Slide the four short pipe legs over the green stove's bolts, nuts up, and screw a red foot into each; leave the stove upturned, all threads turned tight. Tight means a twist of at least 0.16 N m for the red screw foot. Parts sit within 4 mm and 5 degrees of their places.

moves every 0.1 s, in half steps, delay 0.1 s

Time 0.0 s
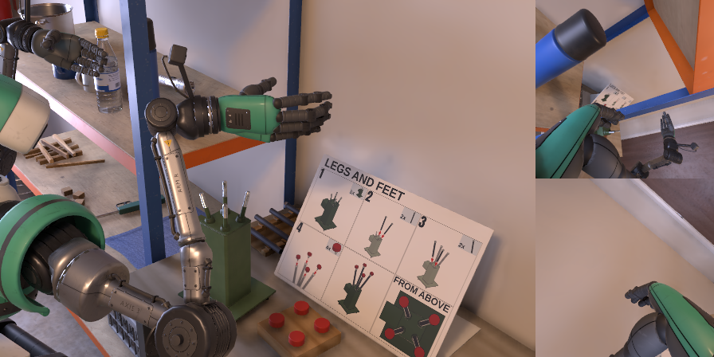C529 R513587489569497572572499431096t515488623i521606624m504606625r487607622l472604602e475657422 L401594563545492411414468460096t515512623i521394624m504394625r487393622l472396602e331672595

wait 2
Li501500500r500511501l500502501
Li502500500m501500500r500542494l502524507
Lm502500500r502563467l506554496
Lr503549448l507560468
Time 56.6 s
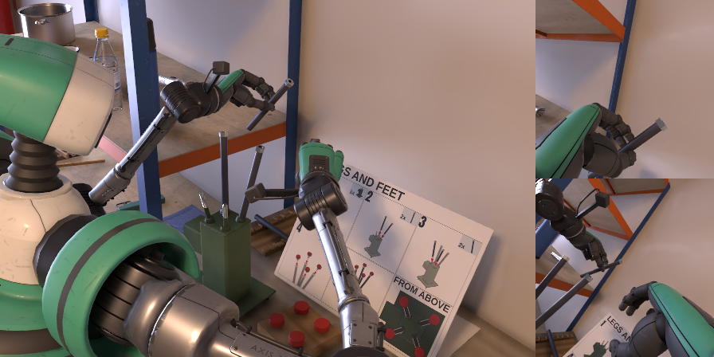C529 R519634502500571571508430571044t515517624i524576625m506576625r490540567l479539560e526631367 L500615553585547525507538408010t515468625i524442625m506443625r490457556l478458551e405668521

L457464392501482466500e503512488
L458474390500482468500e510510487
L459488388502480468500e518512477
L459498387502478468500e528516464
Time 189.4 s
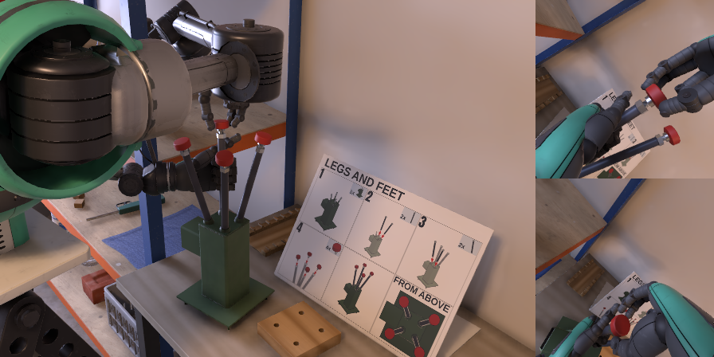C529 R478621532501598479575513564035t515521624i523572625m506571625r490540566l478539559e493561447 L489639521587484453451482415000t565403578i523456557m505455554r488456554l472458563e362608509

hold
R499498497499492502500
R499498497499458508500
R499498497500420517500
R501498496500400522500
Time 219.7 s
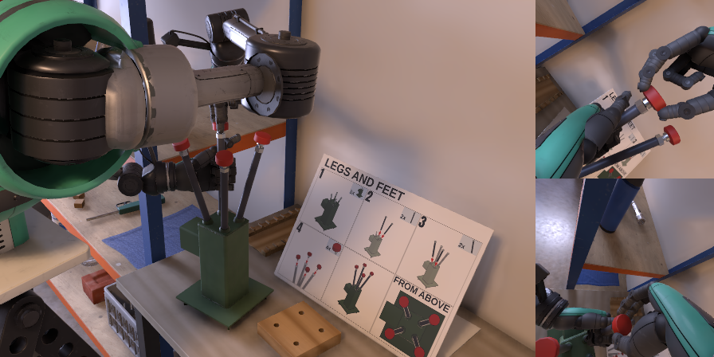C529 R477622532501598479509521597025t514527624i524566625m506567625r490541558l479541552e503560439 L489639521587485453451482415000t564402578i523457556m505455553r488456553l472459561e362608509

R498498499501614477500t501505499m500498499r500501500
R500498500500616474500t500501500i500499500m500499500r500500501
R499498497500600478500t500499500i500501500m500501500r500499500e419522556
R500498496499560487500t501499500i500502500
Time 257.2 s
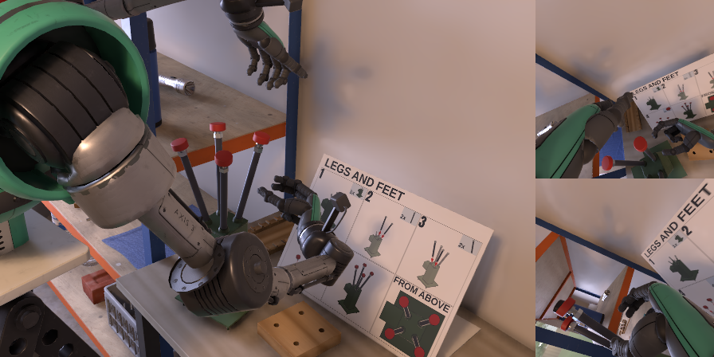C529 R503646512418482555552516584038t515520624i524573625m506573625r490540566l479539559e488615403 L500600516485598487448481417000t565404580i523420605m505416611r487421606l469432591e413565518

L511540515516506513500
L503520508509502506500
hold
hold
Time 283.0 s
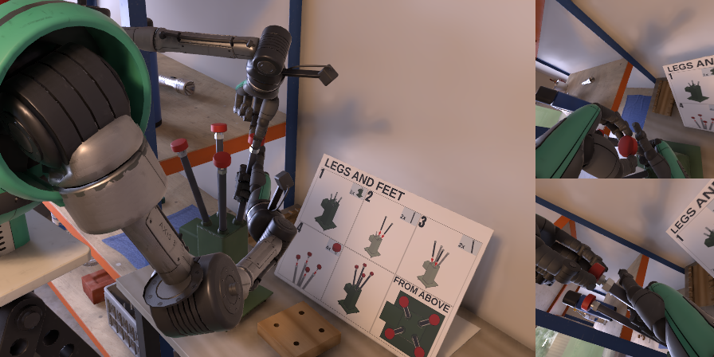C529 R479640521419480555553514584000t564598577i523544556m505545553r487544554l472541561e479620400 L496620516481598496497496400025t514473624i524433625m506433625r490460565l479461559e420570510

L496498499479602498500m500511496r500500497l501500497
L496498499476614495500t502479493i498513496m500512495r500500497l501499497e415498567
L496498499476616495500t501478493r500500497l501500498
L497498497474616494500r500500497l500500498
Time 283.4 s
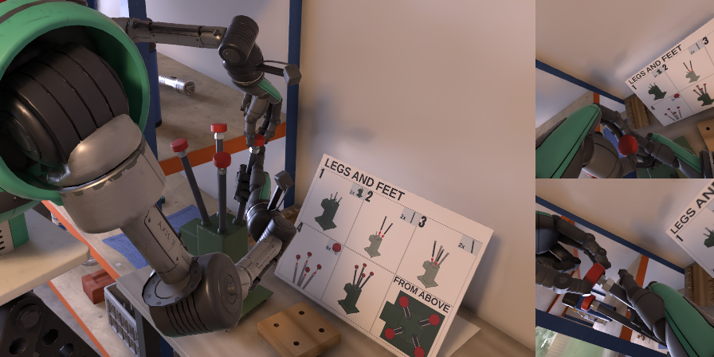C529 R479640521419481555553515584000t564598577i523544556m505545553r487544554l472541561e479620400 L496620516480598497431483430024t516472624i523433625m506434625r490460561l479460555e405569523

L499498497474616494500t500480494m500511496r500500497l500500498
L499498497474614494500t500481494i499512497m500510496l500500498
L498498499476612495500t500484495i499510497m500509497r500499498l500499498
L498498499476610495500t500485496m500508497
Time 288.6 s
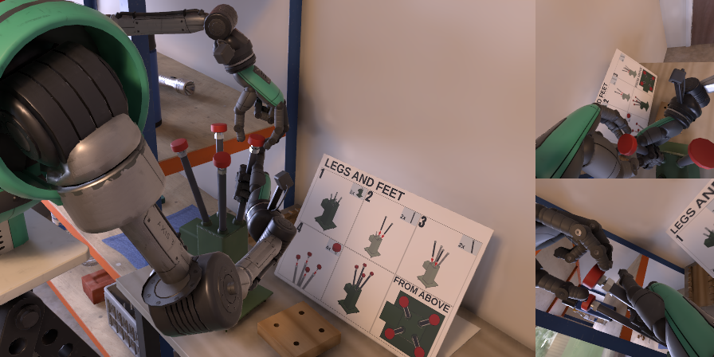C529 R479640521419481555553515584000t564598577i523544556m505545553r487544553l472541561e479620400 L496620516480598496404479483035t515478624i524428625m506428625r490461564l479461559e398573526

L500498500524382505500
L501498498524380505500r500499501e567486467
L500498500526380506500t500499500i500501500r500499501
L500498500527380507500t500495500i500505500m500504500e590488437
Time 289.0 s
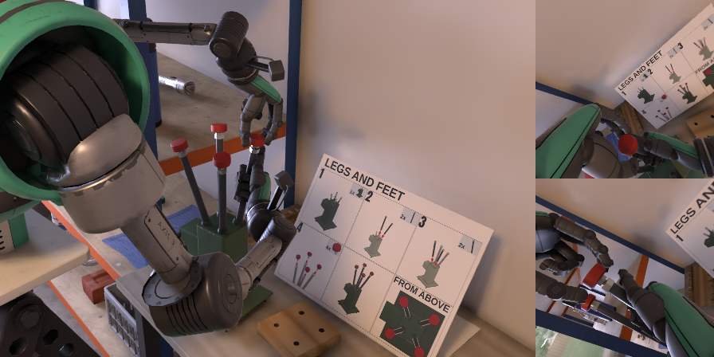C529 R479640521419481555553515584000t564598577i523544556m505545553r487544553l472541561e479620400 L496620516481598495439484422035t515478624i524428625m506428625r490460565l478461559e405572522

L500498500525382508500
L500498500517418505500t500496500i500504500m500504500
L497500497507468505500t501490498i499505499m500504499
L496500500495530502500t503475492i498512496m500510496r500500497l501500498
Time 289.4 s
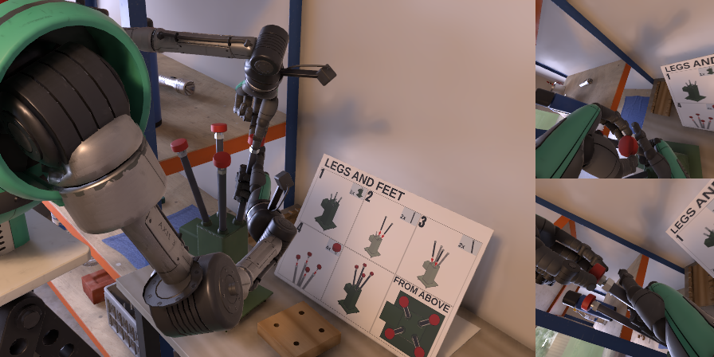C529 R479640521419480555553515584000t564598577i523544556m505545553r487544553l472541561e479620400 L496620516481598496501496400027t515474625i524433626m506432625r490460566l478461559e421570510

L496500500484578498500t503470489i498515495m500512495
L496500500478606495500t502475491i498514496m500511496r500500497l501500497e420496571
L496498500476616495500t502475491i498515496m500512496r500500497
L498500499475618497500t501477492i498513496m500511496l500500498
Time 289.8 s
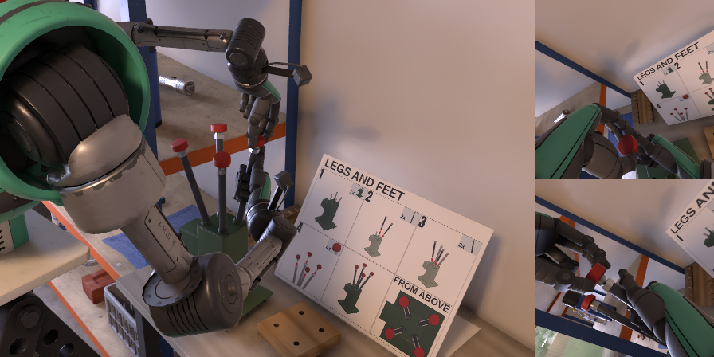C529 R479640521419481555553515584000t564598577i523544556m505545553r487544553l472541561e479620400 L496620516480598497442485420023t516471624i524433625m506433624r491460562l479461556e408570521

L498500499474618496500t501481494i498511497m500509497r499500497l500500498
L498500499474616494500t500486496i499509498m500507498l500499498
L498500499474612494500t500489497i499507498m500505498r500499497l500499498e470508511
L498500499474610494500t500492498i499506499m500504499l500499498
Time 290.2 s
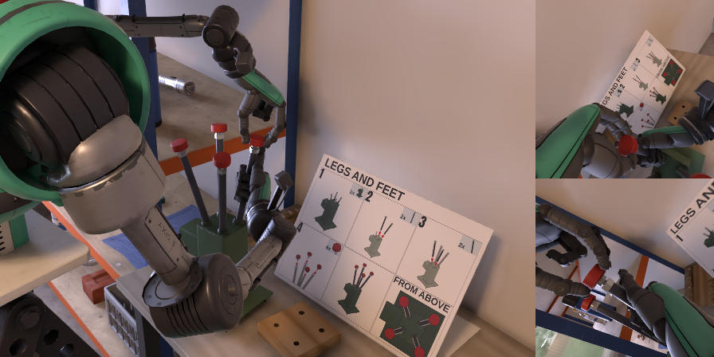C529 R479640521419481555553515584000t564598577i523544556m505545553r487544553l472541561e479620400 L496620516479598497403479489024t515472624i524433625m506433625r490460559l479460553e398572526

L498500499476610495500t500494498i499505499m500503499r500499498l500499498
L498500499476610495500t500497500i500503500m500502500r500500499l500500499
L498500499476606495500t500499500i500501500m500501500r500501501l500501501
L498500499478592495500t501500500i500499500m500499500l500500501
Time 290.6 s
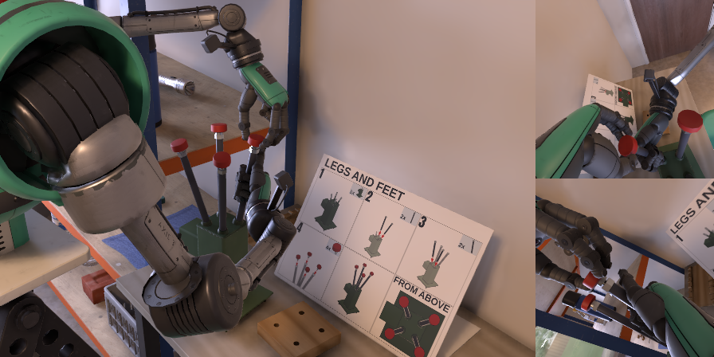C529 R479640521419481555553515584000t564598577i523544556m505545553r487544553l472541561e479620400 L496620516480598497422486561026t515473624i524433626m506432625r490459557l478460552e407573521

L499500497488554497500t500501500i500498500m500498500l500500501
L499498497496520499500t500501500i500497500m500498500
Lt499502500i500497500m500497500
Li500497500m500498500
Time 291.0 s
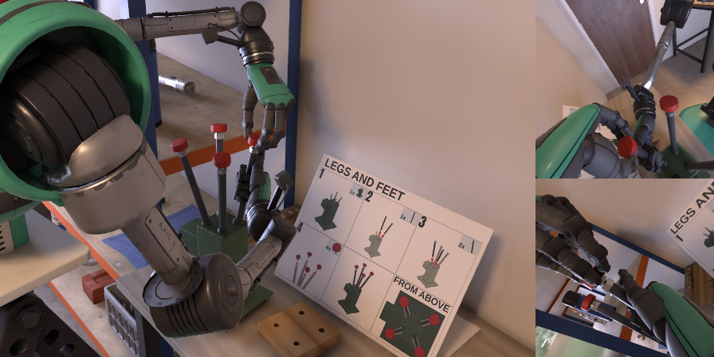C529 R479640521419481555553515584000t564598577i523544556m505545553r487544553l472541561e479620400 L496620516480598496439491578031t515476624i524430626m506430625r490460558l478460553e413572516

Lm500499500
L500500500506470500500t500502500r500500503l501501502
L500500500514430502500r500500504l501502503e430510545
L495500502520400504500r500501503l501502503
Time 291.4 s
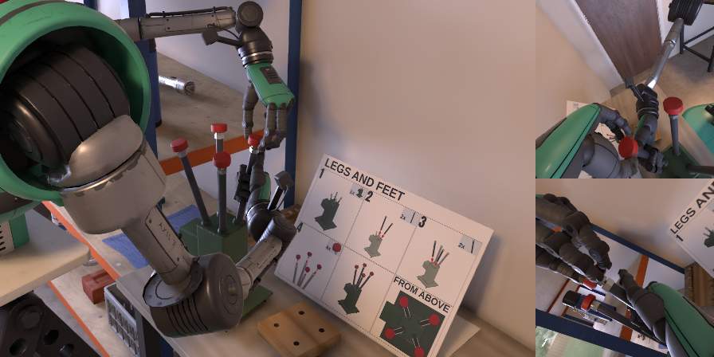C529 R479640521419481555553515584000t564598577i523544556m505545553r487544553l472541561e479620400 L496620516480598497424487563035t515478624i524428626m506429625r490460561l479461555e407573520

L494498500522390505500r500500502l500501502
L497500497522388505500r500500502l500500502e455506521
L501498496525386503500r500500502
L501498496525382503500r500500502l500500502
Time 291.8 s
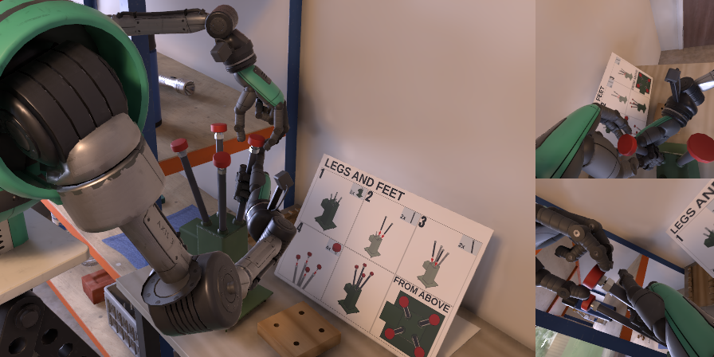C529 R479640521419481555553515584000t564598577i523544556m505545553r487544553l472541561e479620400 L496620516479598496403479490035t515478624i524428626m506429625r491460564l479462558e398573526

L503496499525380503500
L500500500524380505500r500499501l500499501
L500498500526380506500r500499501e578486456
L500498500525382508500t500495500i500506499m500504500
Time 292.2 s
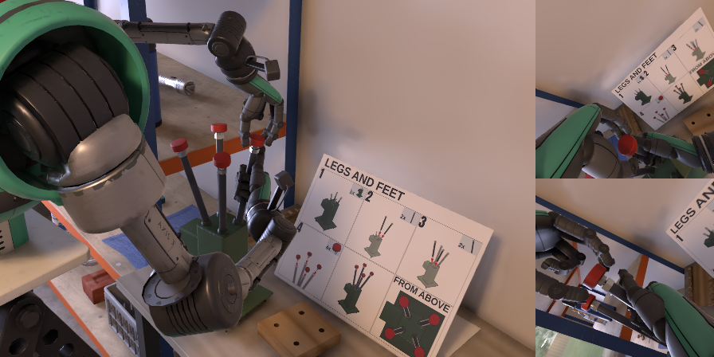C529 R479640521419481555553515584000t564598577i523544556m505545553r487544553l472541561e479620400 L496620516481598495443485419035t515478624i524428626m506429625r491460565l478461559e408572521

L500496500525382508500
L498498499521404506500m500504500
Lt501491498i499504499m500504499
L496498500499510502500t503477493i498511497m500510496r499500497l501500498
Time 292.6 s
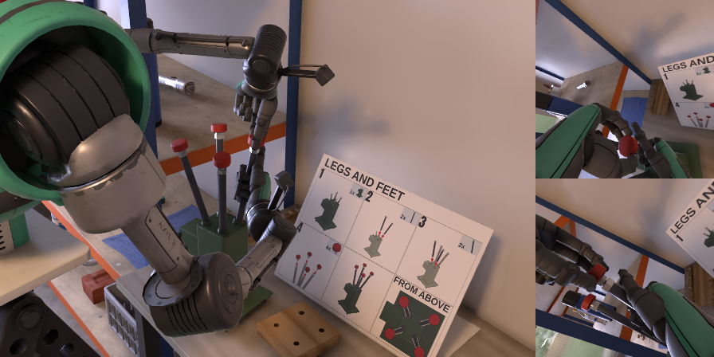C529 R479640521419480555553515584000t564598577i523544556m505545553r487544553l472541561e479620400 L496620516481598496502496400026t514474624i524433625m506432625r491459566l478461559e421571509

L496500500487566499500t504469488i497516495m500514494e452494550
L496500500480600496500t503473490i498514496m500513495r500500497l501500497
L496498500475614497500t502475491i498514496r500500497
L496498499474618496500t501478492i498513496m499511496l501500498
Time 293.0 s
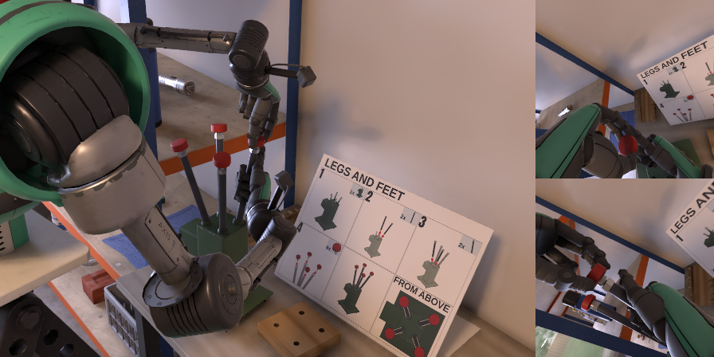C529 R479640521419481555553515584000t564598577i523544556m505545553r487544553l472541561e479620400 L496620516480598496447486416023t516471624i524433625m506433625r490460562l479461556e409571520

L498500499474618494500t500481494i498511497m499509497r500500497l500500498e427504542
L498500499474618494500t500485496i499509498m500507498l500500498
L498500499474616494500t500487496i499508498m501506498r500499497l500500498
L498500499474616494500t500489497i499507498m501506498l500499498
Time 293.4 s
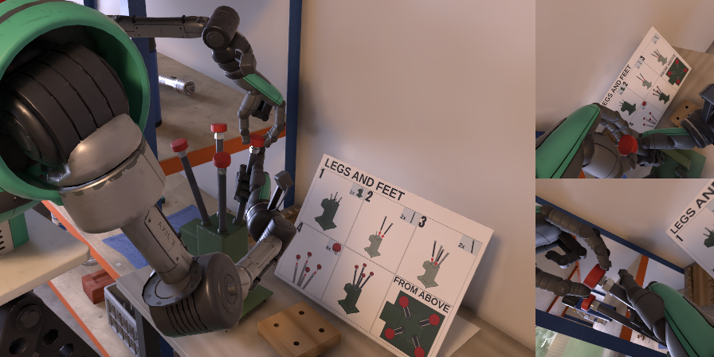C529 R479640521419481555553515584000t564598577i523544556m505545553r487544553l472541561e479620400 L496620516479598497404479483024t515472624i524433625m506433625r490459559l479461554e398572526

L498500499474614494500t500491498i499507499m500505499r500499498
L499500497476612495500t500494499i499504499m500503499r500500499
L498500499476606495500t500499500i500501500m500501500r500500501l500501501
L498500499478596495500t500500499i500499500m500499500
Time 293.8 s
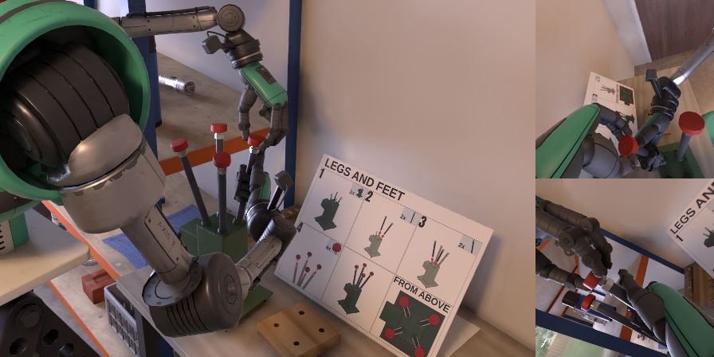C529 R479640521419481555553515584000t564598577i523544556m505545553r487544553l472541561e479620400 L496620516480598497415484550025t515473624i524433625m506433625r490459557l478460552e402574523

L499498497486562497500t500501500i500498500m500498500r500500501
L499498497494526498500t500501500i500498500m500498500
Lt500501500i500497500m500497500
Lt500502500m500498500
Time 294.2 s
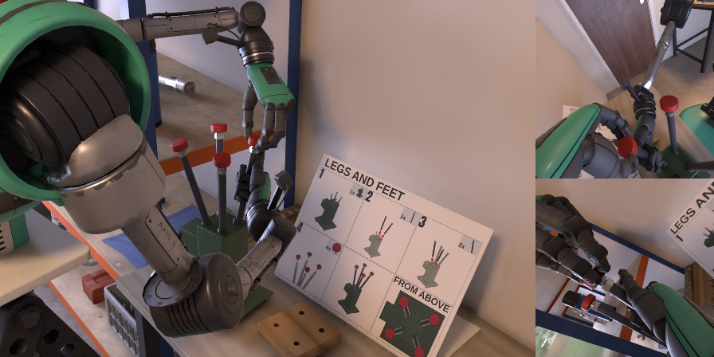C529 R479640521419481555553515584000t564598577i523544556m505545553r487544553l472541561e479620400 L496620516480598496438491578030t515475624i524430625m506430625r490459559l478461553e413572516

Li500499500
L500500500506478500500t500502500r500500502l501500502
L498500499514440503500r500502503l501500504e436508541
L496500500520406504500t500501500r500502503
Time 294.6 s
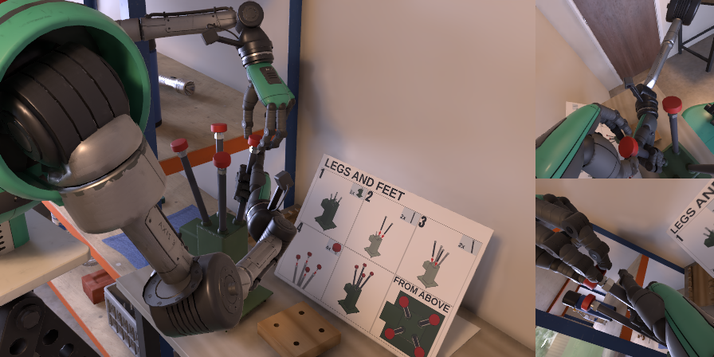C529 R479640521419481555553515584000t564598577i523544556m505545553r487544553l472541561e479620400 L496620516480598497431488572033t515477624i524429625m506429625r490459560l479461554e412572517

L496498500520392504500i500499500r500501503l500500503
L497498497521388502500e449506525
L499498497523384503500r500500502l500500502
L501500496524382505500r500500502
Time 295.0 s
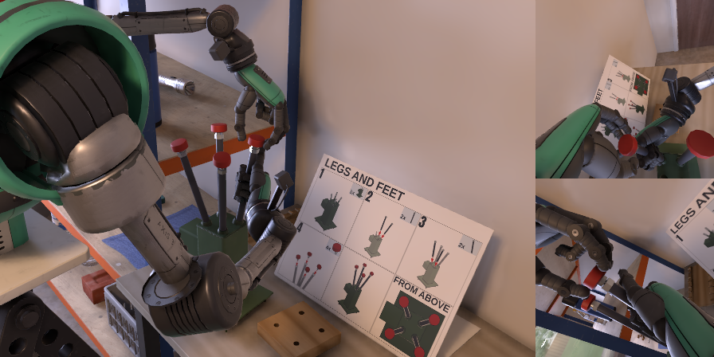C529 R479640521419481555553515584000t564598577i523544556m505545553r487544553l472541561e479620400 L496620516480598496402480494035t515478624i524428625m506428625r490461564l479461558e397573526

L503498499524382505500
L501500498526382506500r500499501
L500500500526380506500r500499501
L500498500526380506500t500496500i500504500m500504500e587490445
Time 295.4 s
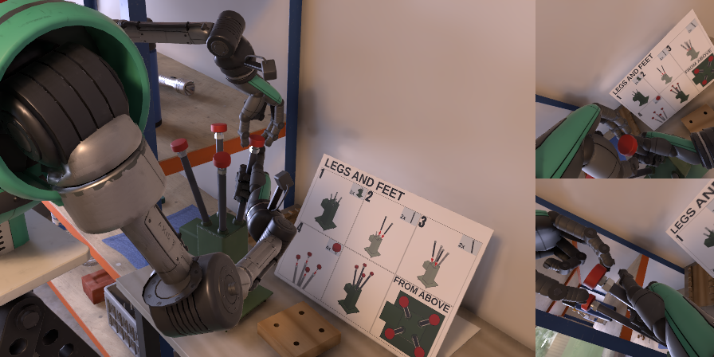C529 R479640521419481555553515584000t564598577i523544556m505545553r487544553l472541561e479620400 L496620516481598495431483429035t515478624i524428625m506428625r490460565l479461559e403572523

L500498500526380506500i500505500m500505500
L498496499523396507500t500496500i500505500
L496498499513442505500t500493499i499503499m500503499
L496498499501498503500t502478493i498510497m500510496r500500498l500500498
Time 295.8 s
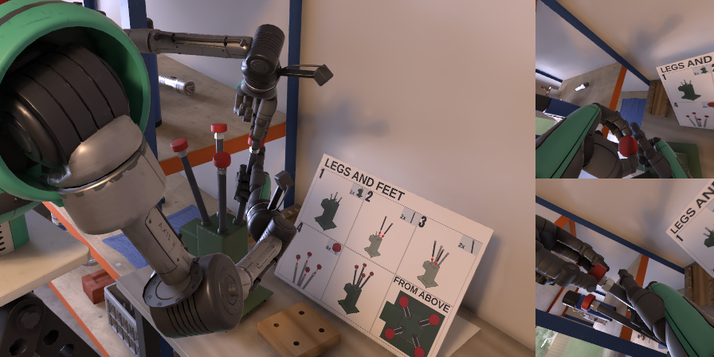C529 R479640521419481555553515584000t564598577i523544556m505545553r487544553l472541561e479620400 L496620516481598496501496400027t515474624i524432625m506432625r490460566l479461559e421572509

L496500500489556500500t504467487i498516495m500516493r500500497
L496498500482596497500t503471489i498515496m500515494l501500497e431494565
L496498500478614495500t503473490m499515494r500500497
L496500499475616497500t502476491i498513496m499512495r500500497l501499498
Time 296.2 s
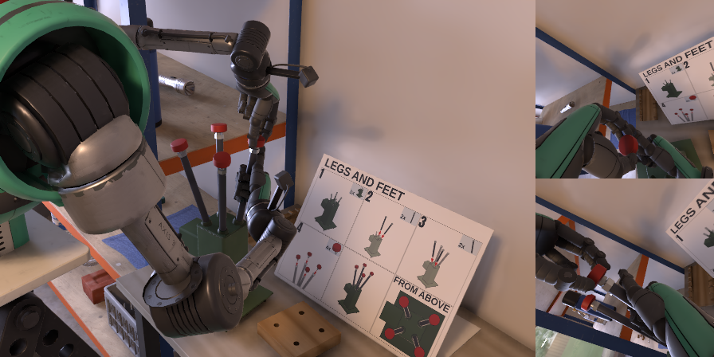C529 R479640521419481555553515584000t564598577i523544556m505545553r487544553l472541561e479620400 L496620516480598497450487415023t516471624i524433625m506433625r491460562l479461556e410571519

L498500499474616496500t501480494i499511497m499510497l500500498
L498500499474616494500t500485496i499508498m500508498r499500497l500500498
L498500499474616494500t500489497i499507498m500506498l500500498e460506518
L498500499474616494500t500492498i499505499m501505498r500499497l500499498
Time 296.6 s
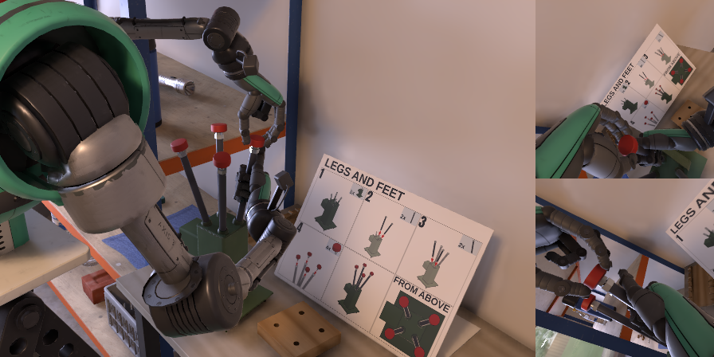C529 R479640521419481555553515584000t564598577i523544556m505545553r487544553l472541561e479620400 L496620516479598497404479479024t515472624i524433625m506433625r490460559l479460554e398573526

L498500499474614494500t500494499i500504499m501504499l500499498
L498500499474612494500t500496499i500503499m500503499
L498500499476608495500t500498500i500501500m499501500r500501501l500501501
L499500497478602495500t500500499i499500500m499500500l500501501
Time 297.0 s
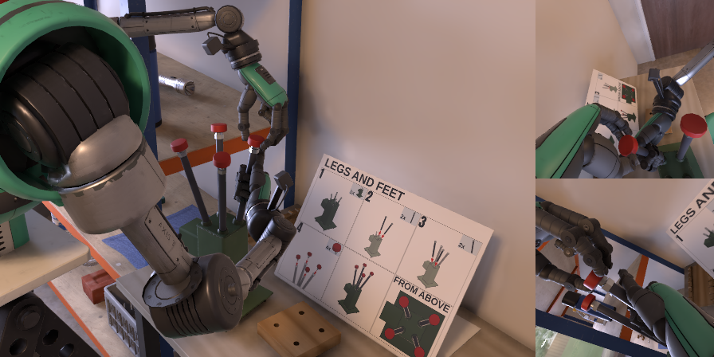C529 R479640521419481555553515584000t564598577i523544556m505545553r487544553l472541561e479620400 L496620516480598497418485555026t515473624i524432625m506432625r491460557l478460552e405574522

L499498497484570496500t500501500i500499500m500499500
L499498497493532497500t500502500i500498500m500498500
Lt500501500i500497500m500497500
Lt499502500
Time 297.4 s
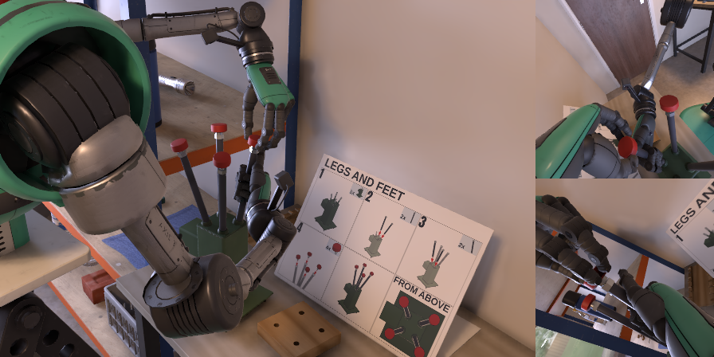C529 R479640521419481555553515584000t564598577i523544556m505545553r487544553l472541561e479620400 L496620516480598496439491578030t516475624i524430625m505430625r490460558l478460553e413572516

hold
L500500500504484501500t500502500r500500502l501500502
L498500499512446503500m501499500l500500503
L496500500517412505500t500501500r500500505e418510549
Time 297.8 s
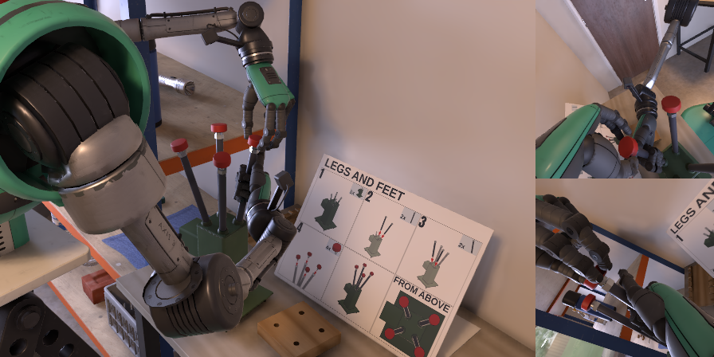C529 R479640521419481555553515584000t564598577i523544556m505545553r487544553l472541561e479620400 L496620516480598497428487568034t515477624i524429625m506429625r491460560l479460555e409573519

L496498500522394505500i500499500
L496498499523390503500l500500502e445498530
L500500496523386503500r500500502e471508512
L501500496523382503500
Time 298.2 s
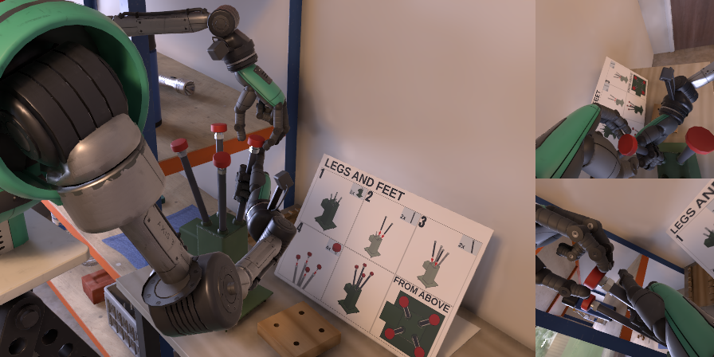C529 R479640521419481555553515584000t564598577i523544556m505545553r487544553l472541561e479620400 L495620516480598496402480498035t515478624i524428625m506428625r491461564l478460557e397574526

L501498498524380505500r500499502l501501503
L500496500526380506500
L500498500526382506500e571482464
L501500498526382506500t500498500i500503500m500503500
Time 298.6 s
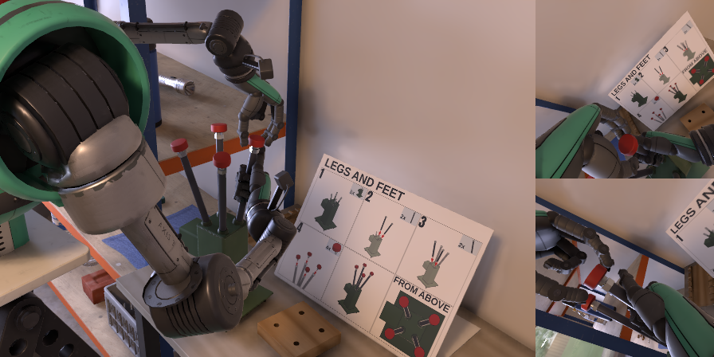C529 R479640521419481555553515584000t564598577i523544556m505545553r487544553l472541561e479620400 L496620516481598495436484425035t515478624i524428625m506428625r491460566l479461560e406573521

L500498500526380506500t500496500i500505500m500505500
L498500499523388507500t500496500i500505500m500505500
L496498499515432506500t499500500i500501500m500501500
L496500499505486504500t501489498i499505499m500505498r499500499l500499499
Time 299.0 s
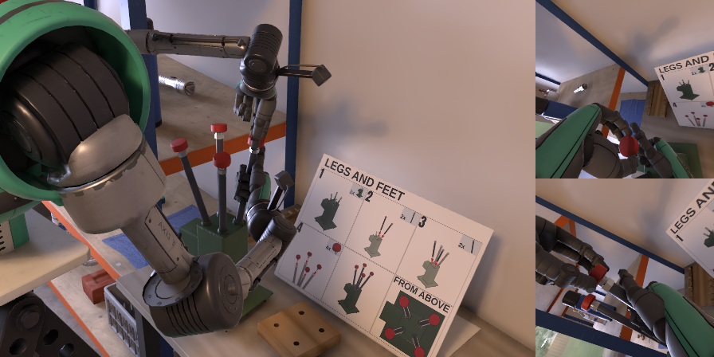C529 R479640521419481555553515584000t564598577i523544556m505545553r487544553l472541561e479620400 L496620516481598496500496400028t515475624i524432625m506432626r491460566l479461560e421572509

L496500500491546501500t502475492i499512496m499512495r500500497l500500497e469496533
L496500500482588497500t504467487i498517494m499516493r500500497l501500497
L496500500475612497500t503471489i498515495m500514494r500500497l501500497
L496500499475616497500t502473490m500513495r500500497l501499497e415498561
